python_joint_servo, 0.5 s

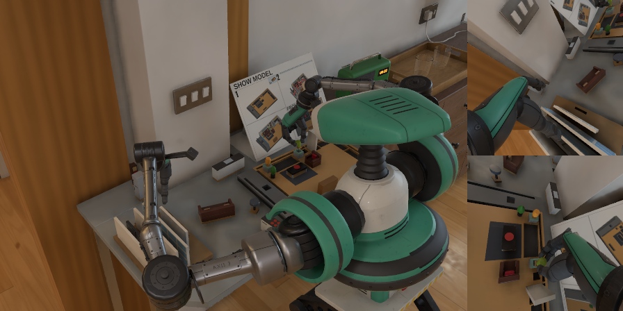R joints 114 57 -112 84 114 -64 -32, 555 -286 88, -21 -18 -96, 56 78 -27, 13, tips 15 30 124, 24 58 126, 6 58 126, -10 43 56, -22 42 51. L joints 75 72 -48 107 90 -73 -2, 525 280 202, 0 0 -100, -82 57 0, 96, tips 15 12 123, 24 -106 124, 6 -106 125, -10 -40 66, -21 -39 60. Torso joints 201. Base. Camera -405 777 1070, 63 -50 -59, -63 -77 -1
right.servo_j([1.998, 0.990, -1.958, 1.458, 1.982, -1.119, -0.565])
right.gripper.move(0.013)
right.move_thumb(0.015, 0.030, 0.124)
right.move_index(0.024, 0.058, 0.126)
right.move_middle(0.006, 0.058, 0.126)
right.move_ring(-0.010, 0.043, 0.056)
right.move_little(-0.022, 0.042, 0.051)
left.servo_j([1.317, 1.253, -0.834, 1.869, 1.567, -1.275, -0.043])
left.gripper.move(0.096)
left.move_thumb(0.015, 0.012, 0.123)
left.move_index(0.024, -0.106, 0.124)
left.move_middle(0.006, -0.106, 0.125)
left.move_ring(-0.010, -0.040, 0.066)
left.move_little(-0.021, -0.039, 0.060)
torso.move(0.201)
base.move(0.000, 0.000, 0.000)

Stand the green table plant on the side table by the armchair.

right.servo_j([1.966, 0.982, -1.938, 1.423, 2.022, -1.133, -0.657])
right.gripper.move(0.001)
right.move_thumb(0.016, 0.044, 0.120)
right.move_index(0.022, 0.050, 0.123)
right.move_middle(0.006, 0.050, 0.122)
right.move_ring(-0.011, 0.042, 0.056)
right.move_little(-0.021, 0.041, 0.052)
left.move_middle(0.005, -0.106, 0.125)
left.move_little(-0.021, -0.039, 0.059)
